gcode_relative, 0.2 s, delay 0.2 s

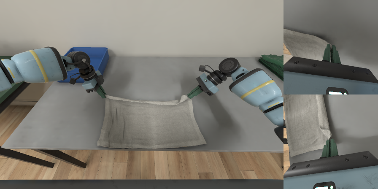R 579 -267 66, -8 59 -81, 99 0 -10, 3. L 579 207 69, -10 -28 -96, 99 -4 -10, 5. Base. Head 0 49. Camera 189 0 517, 66 0 -75, 0 -100 0

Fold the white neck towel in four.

T1 G91 G1 X0.0 Y0.0 Z0.0 A0.0 B0.0 C0.0 S0.8
T2 G91 G1 X0.0 Y0.0 Z0.0 A0.0 B0.0 C0.0 S0.0
M100 (base) 35.1 -0.1 0.1
